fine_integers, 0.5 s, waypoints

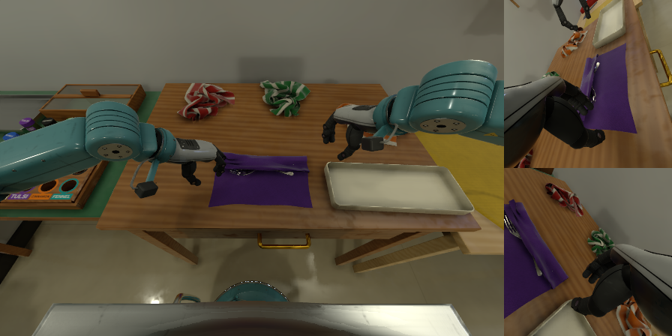R 463 -200 955, 0 0 -100, 95 31 0, 40, tips 15 20 124, 21 74 125, 4 74 125. L 415 111 899, 0 0 -100, -56 83 0, 40, tips 15 -19 124, 21 -74 125, 4 -74 125. Base. Head 0 55. Camera 164 0 1292, 57 0 -82, 0 -100 0
46287,-19964,95526,18444,25402,51,3957,1496,1963,12411,2090,7431,12518,392,7409,12529,41499,11125,89910,-9238,30014,-48,3994,1524,-1919,12422,2124,-7381,12497,425,-7445,12545,0,0,0,10,9588

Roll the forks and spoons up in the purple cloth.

44986,-20255,96237,15754,27448,187,3944,1511,1935,12413,2087,7438,12516,395,7416,12525,38582,9855,88323,-114,31427,-185,3999,1541,-1886,12423,2121,-7388,12494,429,-7480,12477,0,4,0,15,9590
